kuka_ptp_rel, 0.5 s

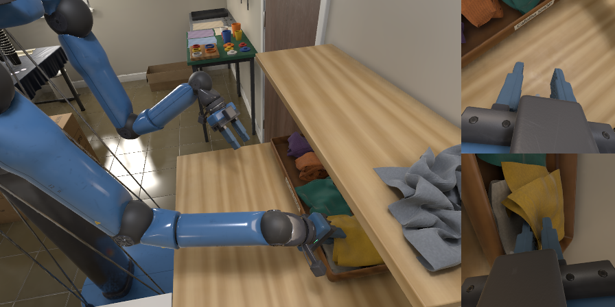R joints 10 15 76 23 -41 -119, 703 -269 49, 81 12 -58, 57 8 82, 14. L joints -11 1 123 24 -89 -29, 503 44 167, 45 -49 -74, -74 -67 0, 40. Torso joints 662. Base. Camera 420 -599 668, 6 76 -65, 99 -14 -8

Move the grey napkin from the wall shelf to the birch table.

R: PTP_REL {A1 0.36, A2 -1.50, A3 3.98, A4 -0.71, A5 -2.40, A6 0.91}
R: GRIP(27.7)
